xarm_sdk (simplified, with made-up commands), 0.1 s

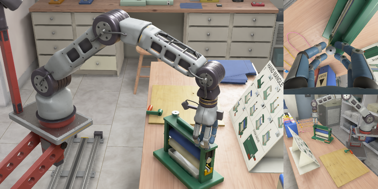R 383 -685 205, 0 0 -100, 98 17 0, 20, tips 18 -18 146, 18 18 147, -18 18 147, -18 -18 147. Base. Camera -551 -1165 947, 68 55 -47, 63 -78 -1
arm.set_servo_cartesian([383.3, -684.8, 205.3, -179.9, 0.1, 100.0])
arm.set_gripper_position(137)
arm.move_thumb(18.5, -18.3, 146.4)
arm.move_index(18.4, 18.0, 146.6)
arm.move_middle(-18.4, 17.5, 147.1)
arm.move_ring(-18.4, -18.2, 146.8)
base.move(0.0, 0.0, 0.0)

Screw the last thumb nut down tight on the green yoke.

arm.set_servo_cartesian([383.3, -684.8, 205.3, -179.9, 0.1, 127.5])
arm.set_gripper_position(141)
arm.move_thumb(18.5, -17.9, 146.5)
arm.move_index(18.4, 18.4, 146.1)
arm.move_middle(-18.4, 17.6, 147.1)
arm.move_ring(-18.4, -18.1, 146.8)
base.move(0.0, 0.1, 0.0)
